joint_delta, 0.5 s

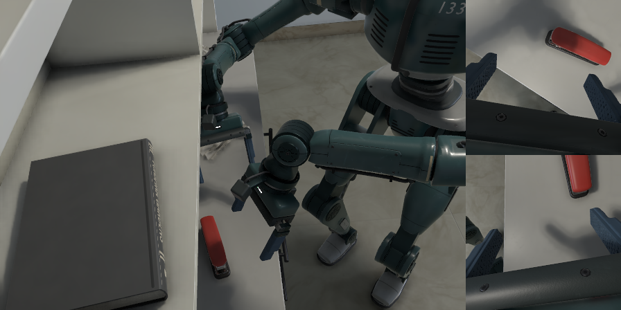R joints 36 43 -33 105 69 -81 -22, 494 -181 912, 26 46 -85, 87 -50 -1, 110. L joints 89 12 -95 77 -107 68 -131, 583 -14 951, 38 -14 -91, -34 -94 0, 110. Torso joints 398. Camera 873 306 1627, -43 -52 -73, -71 70 -8

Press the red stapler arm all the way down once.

done
